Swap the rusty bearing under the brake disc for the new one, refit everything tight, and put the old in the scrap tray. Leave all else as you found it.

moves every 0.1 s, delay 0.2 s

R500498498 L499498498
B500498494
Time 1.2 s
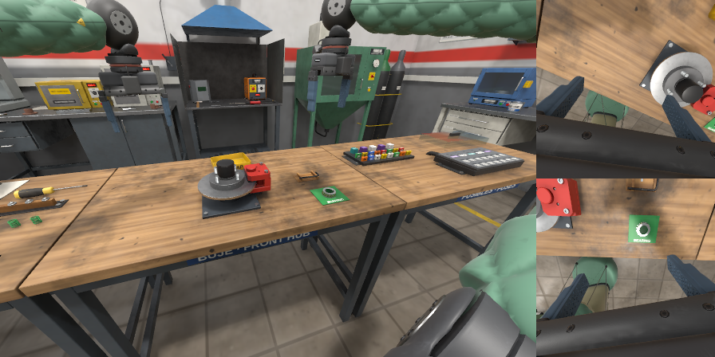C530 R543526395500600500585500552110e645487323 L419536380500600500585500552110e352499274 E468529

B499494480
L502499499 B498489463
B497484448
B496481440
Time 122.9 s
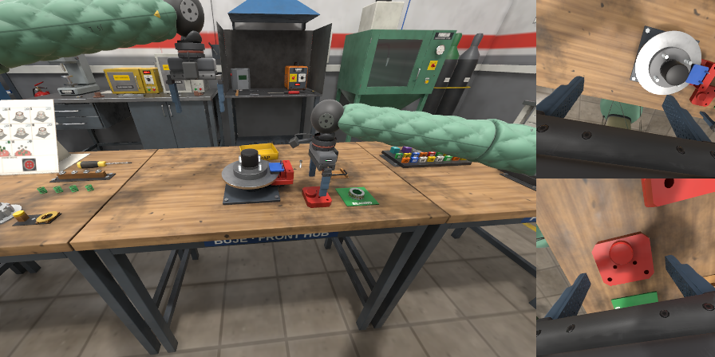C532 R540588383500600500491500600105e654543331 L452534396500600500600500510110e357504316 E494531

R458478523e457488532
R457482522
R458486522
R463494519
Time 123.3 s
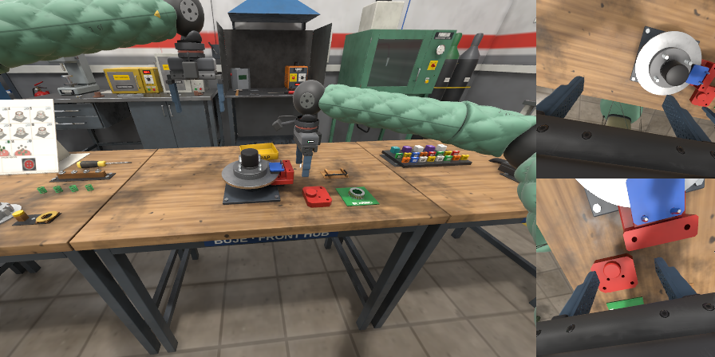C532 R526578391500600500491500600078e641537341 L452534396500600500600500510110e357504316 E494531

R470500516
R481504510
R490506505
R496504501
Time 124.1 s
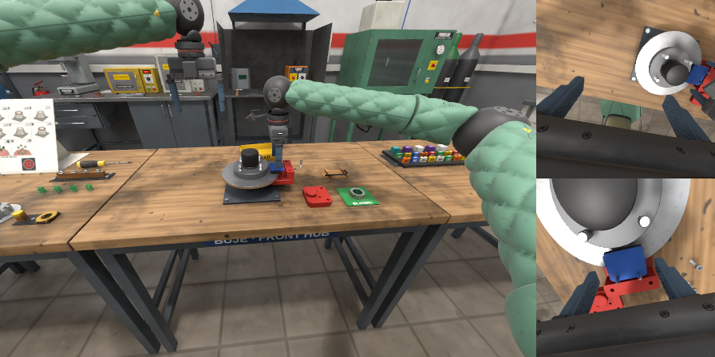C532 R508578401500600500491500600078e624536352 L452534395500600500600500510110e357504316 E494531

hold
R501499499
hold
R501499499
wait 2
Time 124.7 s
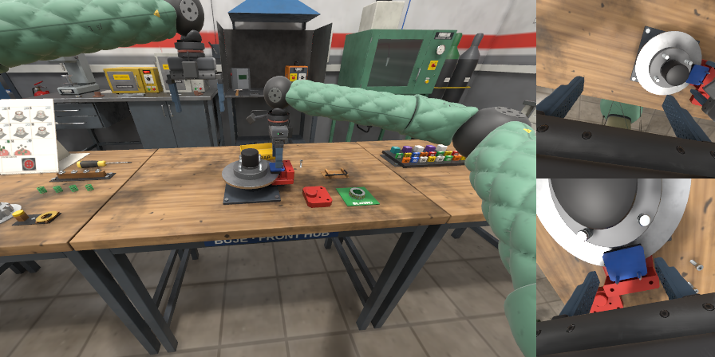C532 R508578401500600500491500600078e624536352 L452534395500600500600500510110e357504316 E494531

hold
R500502499e497502502
R500507499e498504502
R500510499
R500511499
R500511499
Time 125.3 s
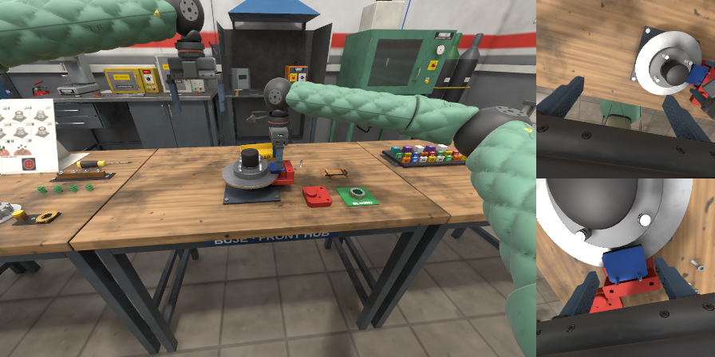C532 R508580401500600500491500600078e624536352 L452534395500600500600500510110e357504316 E494531

R501508499
R500503499
hold
R500498498500500500460
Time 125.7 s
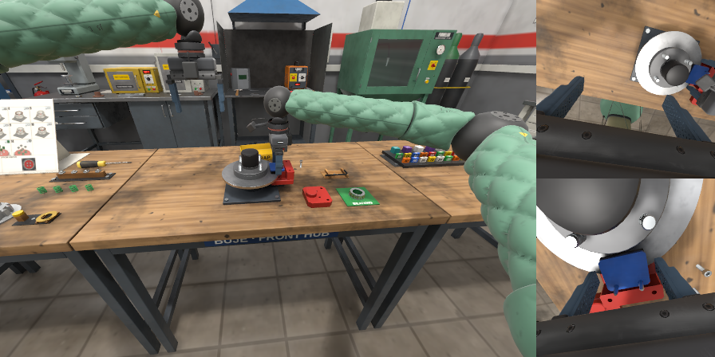C532 R509585401500600500491500600078e625539352 L452534395500600500600500510110e357504316 E494531

R500498499500500500460
R500499499500500500460
R500499499500500500460
R500499499500500500490
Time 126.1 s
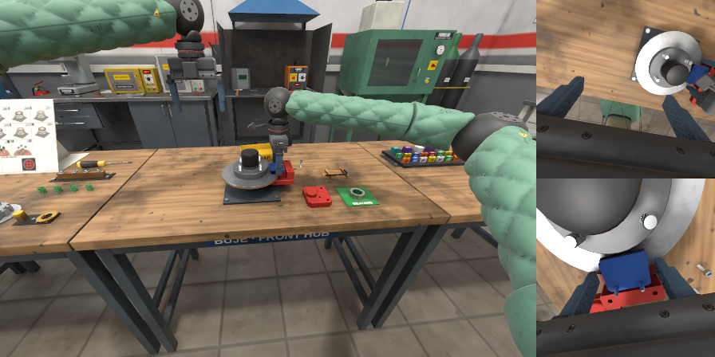C532 R509585401500600500491500600070e625539352 L452534395500600500600500510110e357504316 E494531

R500499499500500500490
R500499499500500500490
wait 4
R500493499
R500485499
R500474499
R501466499e495486500
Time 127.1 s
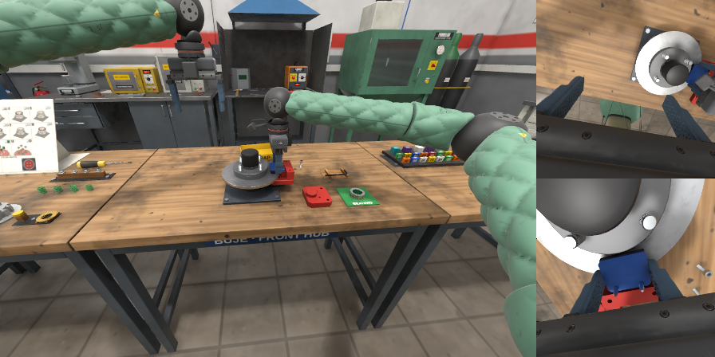C532 R508584401500600500491500600059e624539352 L452534395500600500600500510110e357504316 E494531

R502463499
R505464501
R515471507
R526478513
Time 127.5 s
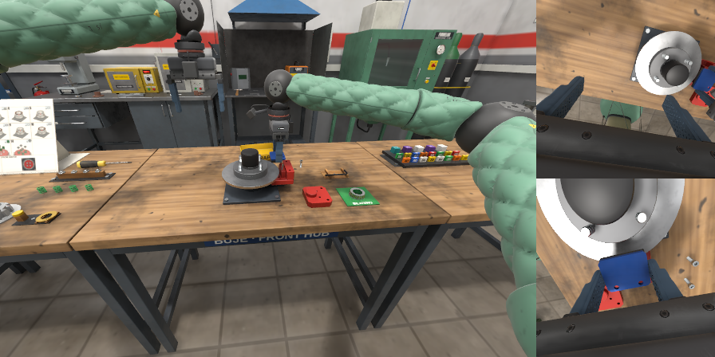C532 R509572401500600500491500600059e624533351 L452534395500600500600500510110e357504316 E494531

R535492517e515503492
R539505519e519510491
R538521518e519517492
R534533516e517522494
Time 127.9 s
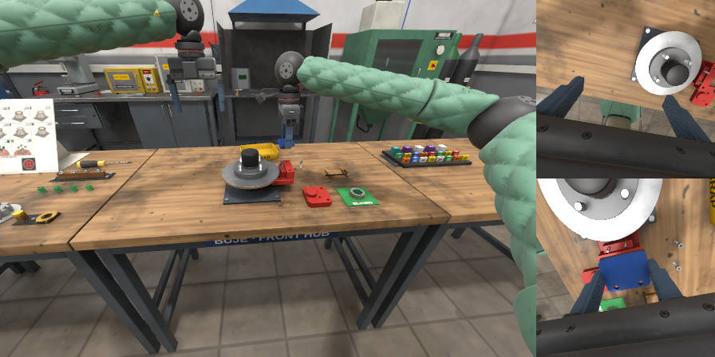C532 R518564406500600500491500600059e629530348 L452534395500600500600500510110e357504316 E494531

R526544512e514526496
R518548508e510526498
R510548505e504524501
R506544502e502523502
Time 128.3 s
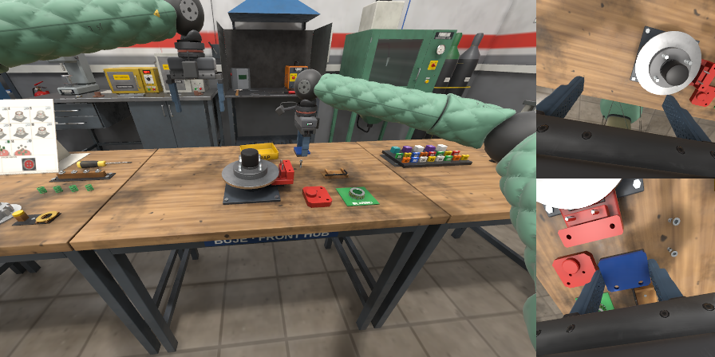C532 R532577414500600499491501600059e637538344 L452534395500600500600500510110e357504316 E494531

R502535500e499518503
R501528499
R500518499
R499510499
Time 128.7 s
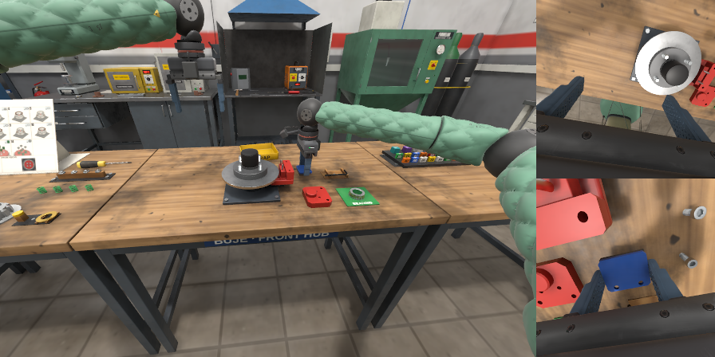C532 R536596415500600500491500600059e640546343 L452534395500600500600500510110e357504316 E494531

R499504499
hold
hold
hold
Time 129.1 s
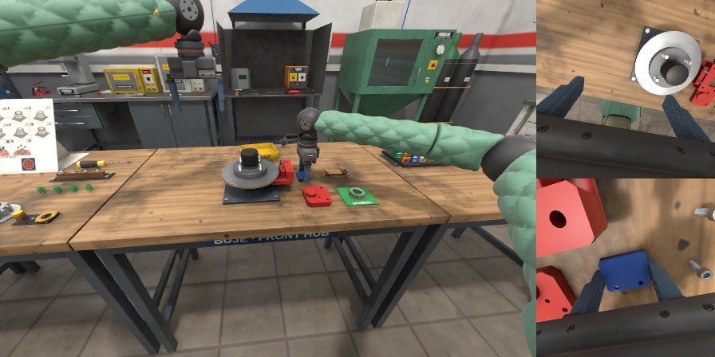C532 R536602415500600500491500600059e640549344 L452534395500600500600500510110e357504316 E494531

R500500499500500500513
hold
hold
hold
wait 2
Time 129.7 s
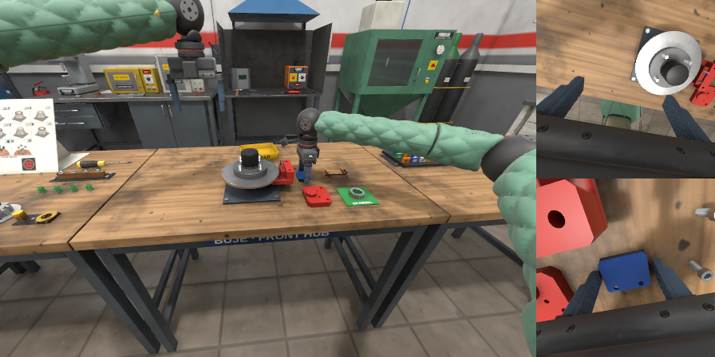C532 R536602415500600500491500600072e640549344 L452534395500600500600500510110e357504316 E494531

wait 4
R499498499
hold
hold
R499498499
hold
hold
R499495499 L504502499
R499491499 L510506500500501500466
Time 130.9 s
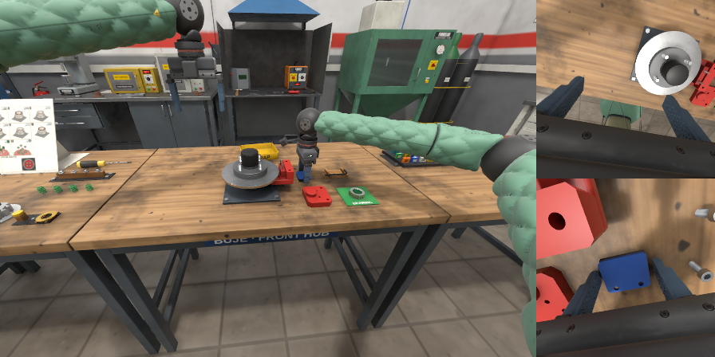C532 R536602415500600500491500600072e640549344 L452534395500600500600500510110e357504316 E494531

R500487499 L518511501
R500484499 L526516502500502500500e518505518
R500485499 L534522503e523506522
R499488499 L539527503501502500500e526509525
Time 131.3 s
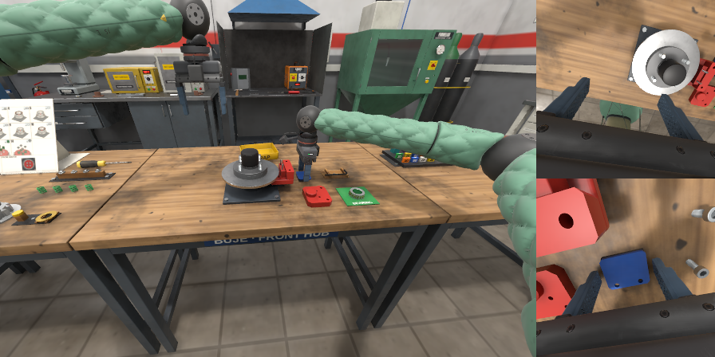C532 R536600415500600500491500600072e640548344 L457537396500600500600500509085e359504318 E494531

L541530504501502500500e528513527
R499497499 L539530504500502499500e528514526
L534527503500502499500e525514523
L525523502e520513518
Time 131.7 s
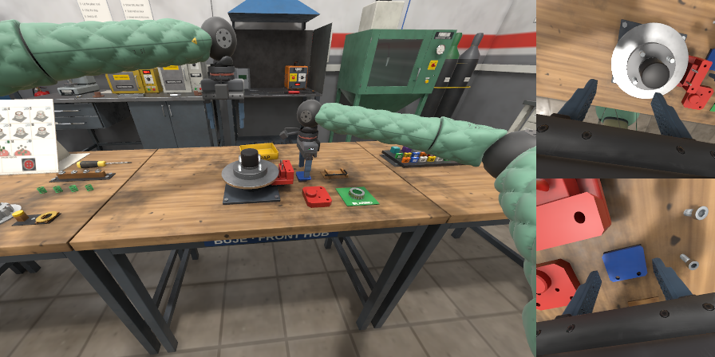C532 R535596415500600500491500600072e640546344 L472548398499600500600501506076e368506326 E494531

R499498498 L515516500
L508512500500501500500
L503505499
hold
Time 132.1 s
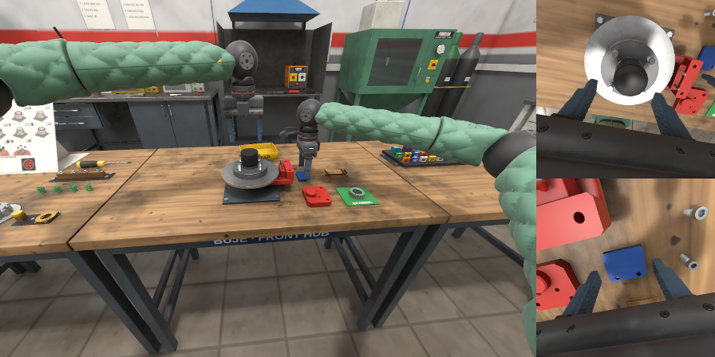C532 R535595415500600500491500600072e639546343 L484559399500600500600500504076e376509332 E494531

hold
hold
hold
L499504500
L500510500501500499500
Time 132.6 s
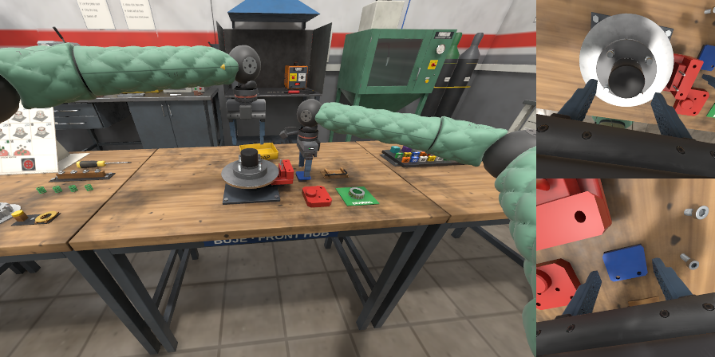C532 R535595415500600500491500600072e640546343 L485560399500600500600500503076e377510333 E494531

L500518499
L499523499
L499524499
L500520499e503512507
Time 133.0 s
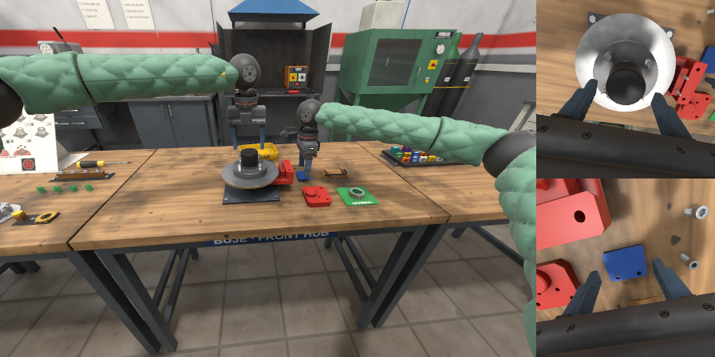C532 R535595415500600500491500600072e639546343 L485566399501600500600499503076e376513334 E494531

L500515499e504509506
L499510498
L499505498
L499500499
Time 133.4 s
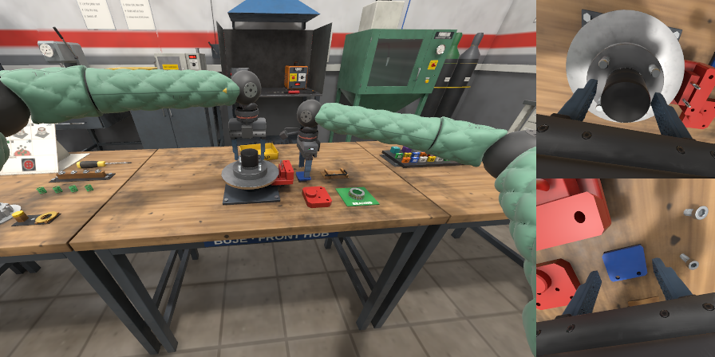C532 R535596415500600500491500600072e640546343 L485575399500600500600500503076e375517335 E494531

hold
L499498499500500500460
L499498499500500500460
L499498499500500500460
L499499499500500500490
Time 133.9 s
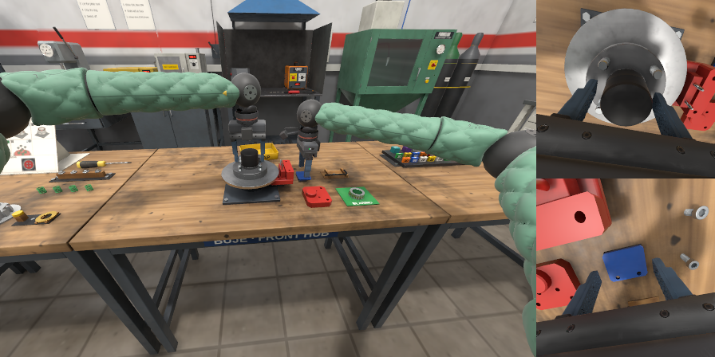C532 R535596415500600500491500600072e640546343 L485576399500600500600500503072e375517335 E494531

L499499499500500500490
L499499499500500500490
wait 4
L499494499
L499490499
L499483499
L499475498
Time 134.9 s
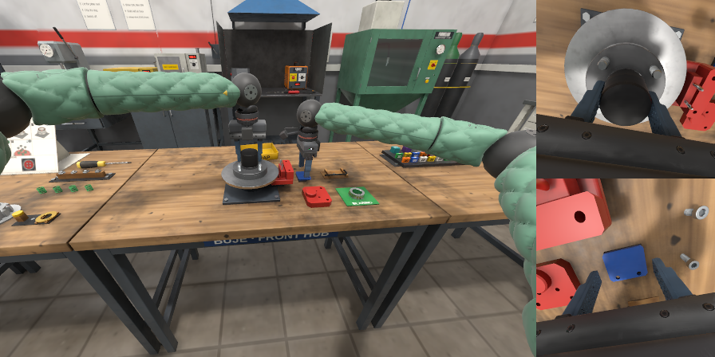C532 R535596415500600500491500600072e639546343 L485576399500600500600500503058e375517335 E494531

L499473498
L499472499
L499473499e506491500
L499477499e506492500
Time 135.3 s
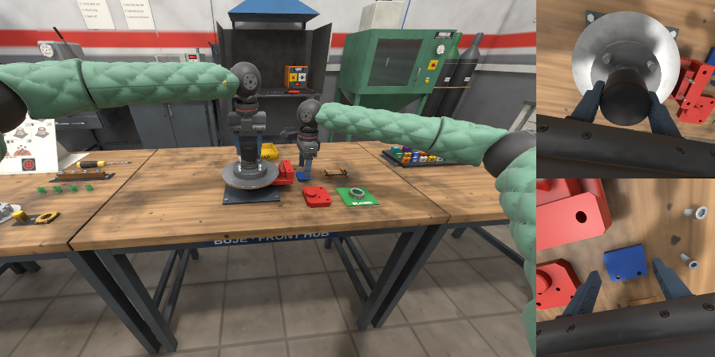C532 R535596415500600500491500600072e640546343 L485568399500600500600500503058e376514334 E494531

L499484499
hold
hold
hold
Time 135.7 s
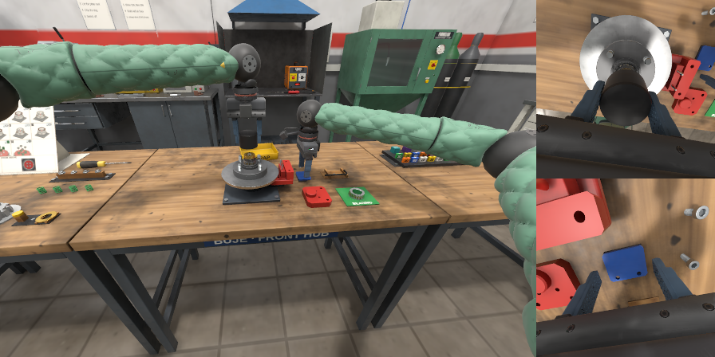C532 R535596415500600500491500600072e639546343 L485559399500600500600500503058e377510333 E494531

L495496499
L490493500500501500500
L479495502
L469501504500502500500
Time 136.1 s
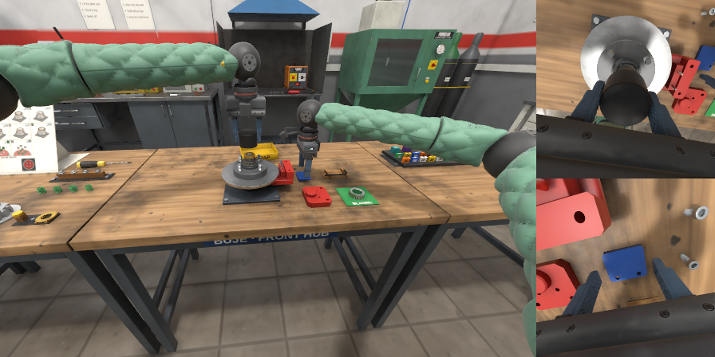C532 R535596415500600500491500600072e639546343 L484558399500600500600500503058e376510333 E494531

L459509506e478514492
L453514508500502500500e474517490
L451519508500502500500e473520489
L452523508500502500500e475522490
